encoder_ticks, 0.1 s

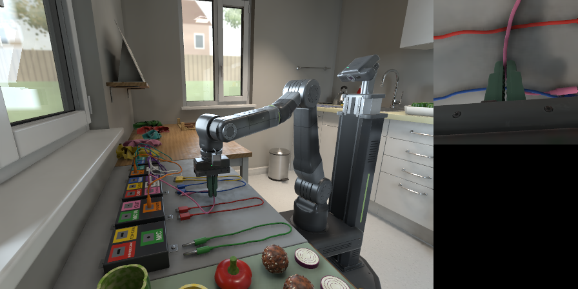R joints -18 25 71 0 84 -72, 548 88 771, 0 0 -100, 100 -1 0, 3. Torso joints 96. Base. Camera 712 714 1103, -27 -93 -25, -96 28 -2
1845,2338,2858,2047,2999,1232,3,96,0,0,2048

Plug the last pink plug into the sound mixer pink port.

1815,2321,2861,2047,3012,1261,0,96,0,0,2048
